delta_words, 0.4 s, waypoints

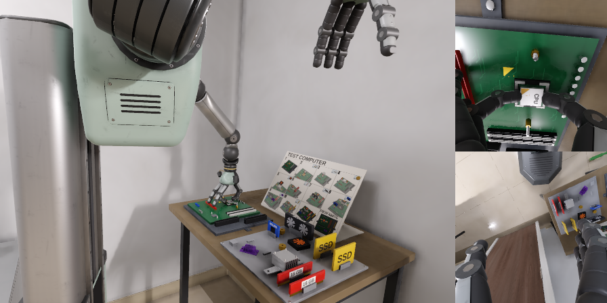R 204 -91 469, 0 100 0, -20 0 98, 126, tips 0 -75 145, 23 74 147, 0 74 147, -23 74 147. L 29 459 1223, 1 100 -6, 85 2 53, 26, tips 0 23 129, 23 -95 134, 0 -20 131, -23 -94 136. Base. Camera 482, 1 18 98, 100 -5 0

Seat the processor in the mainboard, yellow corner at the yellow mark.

R right 0 tipaway 0 L down 1 tipaway 0 open 3t500502500i500502501m500499499r500500500 B500500500
